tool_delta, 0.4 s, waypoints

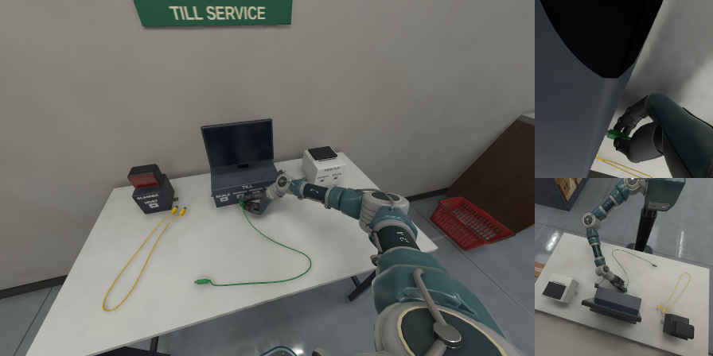R -107 600 501, -99 9 7, 8 99 -11, 5, tips 15 36 124, 24 55 126, 6 58 124, -10 43 56, -22 42 51. Base. Camera 647, 0 68 74, 100 0 0

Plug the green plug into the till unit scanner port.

R505499501504499501495t502515496i498491496m500495497r500500500l501500500 B500500500
